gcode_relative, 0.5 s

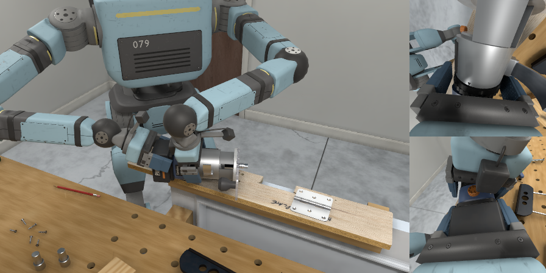R 538 -90 1041, 41 84 -34, 90 -44 0, 72. L 571 -26 1028, -27 29 -92, 83 -41 -37, 94. Camera 1274 -248 1574, -80 28 -54, 33 94 0

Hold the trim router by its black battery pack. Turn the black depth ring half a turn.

T1 G91 G1 X0.0 Y0.1 Z0.0 A0.0 B0.0 C0.0 S58.0
T2 G91 G1 X-2.1 Y1.1 Z0.4 A-9.1 B-17.9 C1.4 S94.0
